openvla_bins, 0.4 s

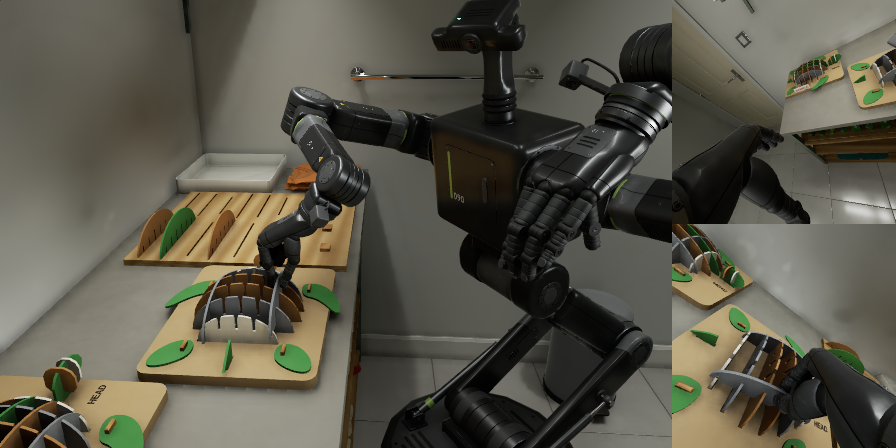R -104 102 1000, -5 92 39, -98 -11 14, 0, tips 15 38 125, 17 53 126, 7 44 69, -10 41 61, -21 40 55. L 234 28 596, 1 92 38, 90 -17 39, 96, tips 15 12 123, 21 -106 124, 4 -106 125, -13 -107 122, -28 -104 102. Base. Camera 1362, -1 -93 -38

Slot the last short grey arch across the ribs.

128 138 132 128 128 128 0 128 128 128 128 128 128 128 128 128 128 128 128 128 128 128 128 128 128 128 128 128 255 128 128 128 128 128 128 128 128 128 128 128 128 128 128 128 128 128 128
